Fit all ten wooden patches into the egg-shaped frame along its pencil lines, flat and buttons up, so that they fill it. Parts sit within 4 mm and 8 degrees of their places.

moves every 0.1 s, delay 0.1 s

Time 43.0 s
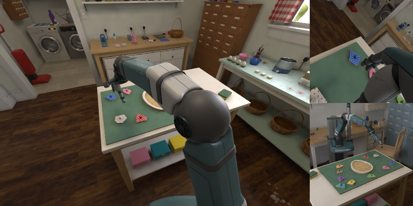C541 R455605387500600500443500582096t515488623i523605624m506606625e525545293

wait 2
Ri501500500
Ri502500500m501500500
Rm502500500
Rm502500500
hold
Ri501500500
hold
Rt500501500i501499500m500499500
R507500501500501500500t500511501i500485501m500488500
R518500504500503500500t500512501i500485501
R531499506500505500500t500515501i500487500m500488500
R541499508500507500500t500513500i500489500m500488500
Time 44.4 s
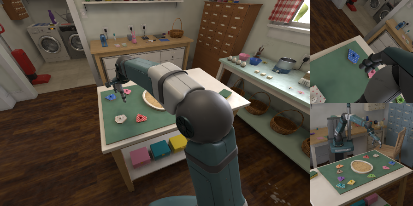C541 R457605388500600500444500583090t515494624i524597626m506600625e526545293

R548499508500509500500t500513500i500488500m500488500
R552499507500509500500t500512500i500488500m500488500
R553499504500509500500t500512500i500488500m500488500
R554499503500509500500t500510500i500488500m500488500
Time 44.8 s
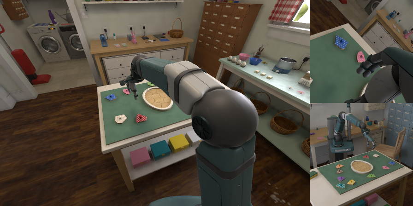C541 R474605391499600500454500589058t515510624i524581625m506585625e533541288

R553499501500510500500t500509500i500490500m500488500
R553499499500510500500t500509500i500495500m500495500
R554499497500509499500t500503500i500497500m500495500
R554498495500509499500t500504500m500496500
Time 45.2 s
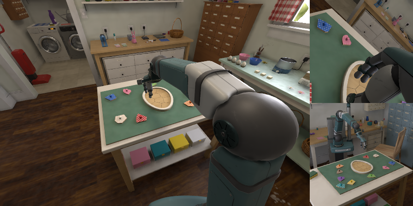C541 R495604391499600500467499594033t515522625i524568625m506571626e540539282

R553499493500510500500t500502499i500498499m500498499
R553499490500510500500t500508498i499496499m500496498
R553499488500510499500t500501500i500501500m500499500
R552499486500510499500i500501501
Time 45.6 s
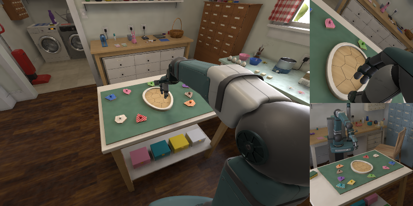C541 R519604388499600501482499598023t515528624i524565625m506567625e544537274

R551499483500511500500
R550499481500511500500
R549499479500511499500
R547499477500511499500
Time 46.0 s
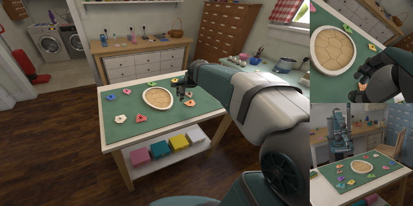C541 R539603381499600502498498600024t515527624i524566626m506566625e547536265

R540499478500509499500
R532499482499507499500
R521499489499505500500
hold
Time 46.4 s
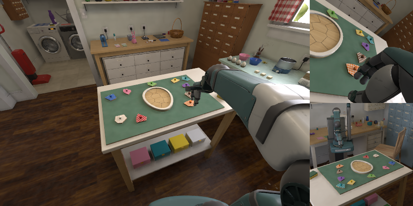C541 R555603373500600502511498599024t515527624i524566626m506566625e546536256

hold
hold
R501500500
hold
B501500500
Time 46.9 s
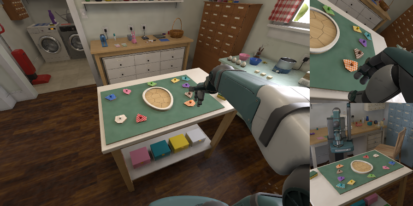C541 R557603372500600501513499599024t515527624i524566626m506566625e546536255

B509500500
B522500500
B537500500
B549500500
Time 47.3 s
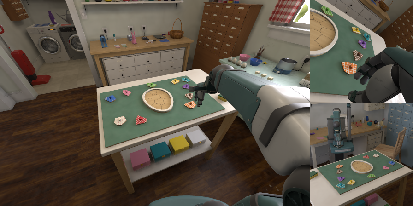C541 R557602372500600502513498599024t515527624i524566626m506566625e546536256

B558500500
B562500500
B561500500
B555500500
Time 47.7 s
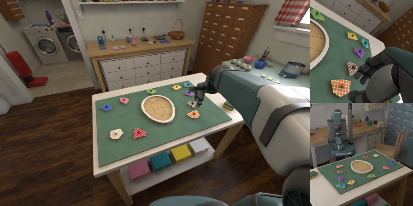C541 R557603372500600501513499599024t515527624i524566626m506566625e546536255

B547500501
B535500501
B520500500
hold
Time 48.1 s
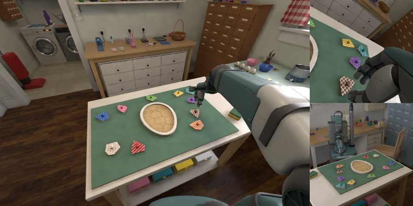C541 R557603371500600501513499599024t515527624i524566626m506566625e546536253

hold
hold
hold
hold
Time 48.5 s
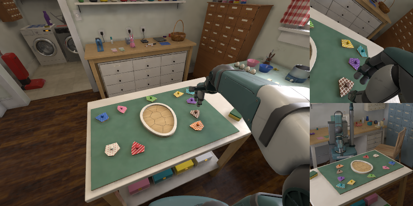C541 R557603372500600501513499599024t515527624i524566626m506566625e546536255

hold
R502502510
R504504522499500500500
R506507534
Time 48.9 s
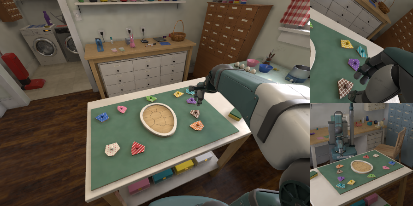C541 R558603374500600501513499599024t515527624i524566626m506566625e546536257

R507509542498500500500
R508511550498501501500
R510513558497501501500
R511514561496500500500
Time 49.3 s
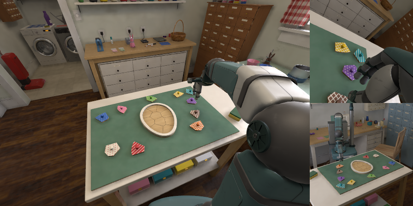C541 R560607393499600498514503599024t515527624i524566626m506566625e549537275

R511516561496500500500
R510517561496500501500
R510519561496501501500
R511521559496500501500
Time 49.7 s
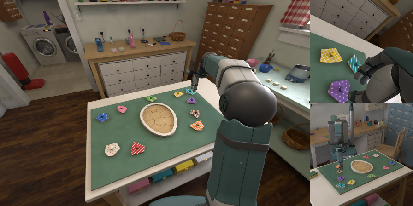C541 R564613415499600491514509599024t515527624i524566626m506566625e553547303

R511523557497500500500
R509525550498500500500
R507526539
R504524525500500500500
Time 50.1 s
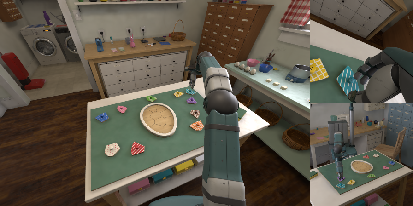C541 R568624440498599485514516598024t515527624i524566626m506566625e556570329

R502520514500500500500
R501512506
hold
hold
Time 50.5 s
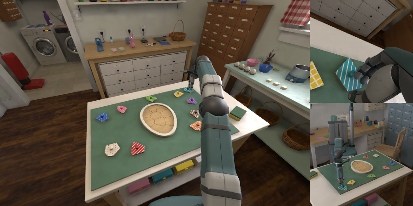C541 R569631445498599484514516598024t515527624i524566626m506566625e558583337

hold
R498500505502500500500
R496500509504500500500
R495500510506499499500
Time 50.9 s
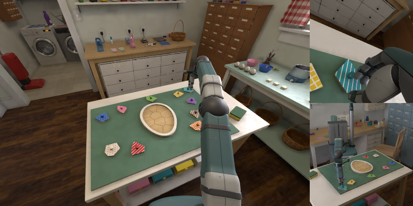C541 R569631446498599485514515598024t515527624i524566626m506566625e557583337

R495499510507499499500
R495498509507499499500
R496500509505499499500
R497500506
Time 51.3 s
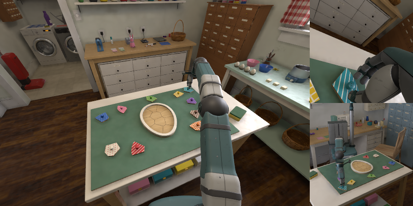C541 R567631450499600494513506599024t515527624i524566626m506566625e556582336

R499500503501500500500
hold
hold
R500506499499500500500t500505500i500494500m500495500
R500512499498500500500
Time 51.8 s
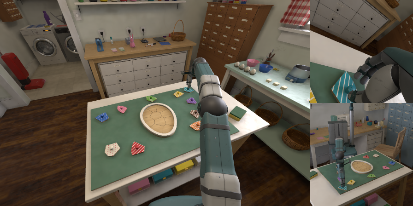C541 R567630452500600497512503599024t515527624i524566626m506566625e556582337

R500514500t500505500i500493500m500495500
R500512500t500504500i500493500m500495500
R500506500t500504500i500493500m500495500
R500502500t500504500m500495500
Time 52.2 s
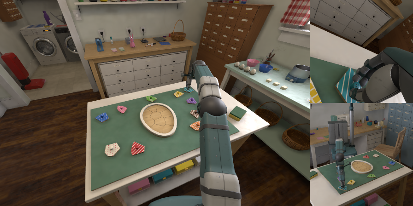C541 R567636452499600495512505599012t515532624i524559626m506560625e556583337

Rt500502499i499497499m500499499
hold
Rt500503499
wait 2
R500499500
R500490500
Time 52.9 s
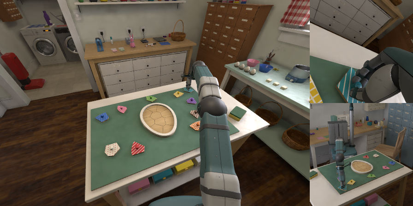C541 R567636452499600495512505599010t515533624i524556626m506559625e556583337

R499481498500498499500
R495476490498489493500
R489477481496478487500
R485482473493468482500
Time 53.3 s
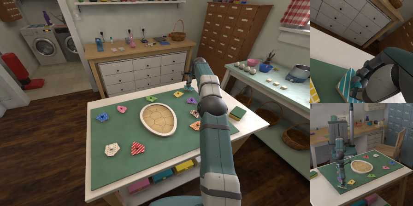C541 R566630450503600494506506600010t515533625i524556626m506559625e556581336

R483488467490462480500
R482492466486460481500
R482494466484459483500
R483496467481459485500
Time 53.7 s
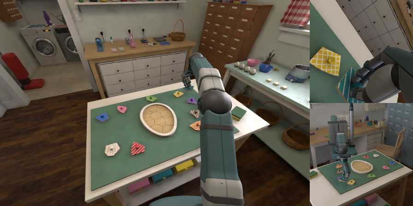C541 R561624438534594491460523589010t515533625i524556626m506559625e552570330

R484497467480459488500
R485501467478459490500
R486502467477458493500
R487504467476458496500
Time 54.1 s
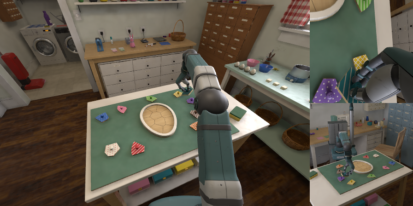C541 R555622424556583495426552543010t515533625i524556626m506559625e547569329

R487505468476459498500
R488505467476459501500
R489505466476459504500
R490503466477459507500
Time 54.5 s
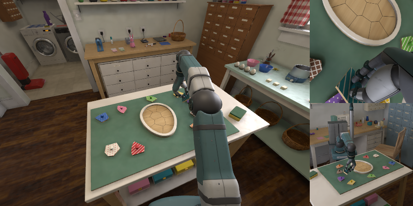C541 R550624411559581504422558476010t515533625i524556626m506559625e544571330

R491502467477459510500
R491502467479461513500
R492506469481464514500
R495515479487476511500
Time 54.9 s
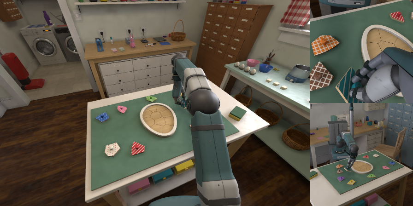C541 R546625399546588508443537426010t515533625i524556626m506559625e542568328

R498523490493488506500
R501522497
R503515499
R504509500
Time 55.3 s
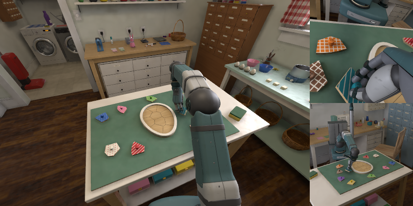C541 R543633391532595506465518408010t515533625i524556626m506559625e541567327

R505507501
R503504501
hold
R500500500500500500500
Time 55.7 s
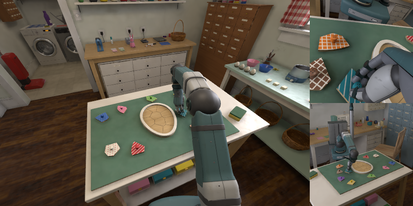C541 R545636391532595506464518408010t515533625i524556626m506559625e542568328

hold
Rt501502499i500499499
Rt500501500i500499500
R500499500501501499500t500499500i500501500m500501500
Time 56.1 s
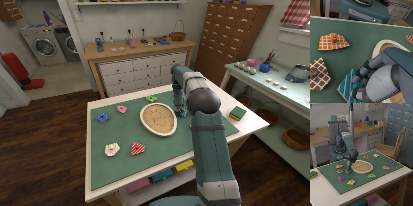C541 R545636391532595506464517408010t515532625i524556626m506559625e542568328

R499497499504507496500t500497500i500503500m500504500
R497495498507515492500t500495500i500506500m500506500
R496497498513525488500t500493499i500512499m500509500
R496500500518534486500t500496500i500509500m500505501
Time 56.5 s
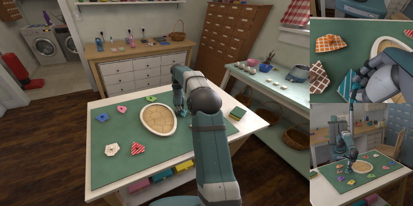C541 R544635391536593507459522412014t515530625i524558626m506561625e541566326

R497501500522541487500
R498501501525544490500i500501500
R499501502526545494500
R500501503526546499500t500501500m500502500
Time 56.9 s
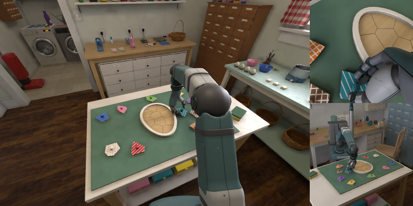C541 R543635391558582506427555459026t515525625i524568626m506565625e541556317

R500501504525547502500m500503500
R501499503525547506500m500503500
R503499503523547510500
R504499502521547513500m501500500
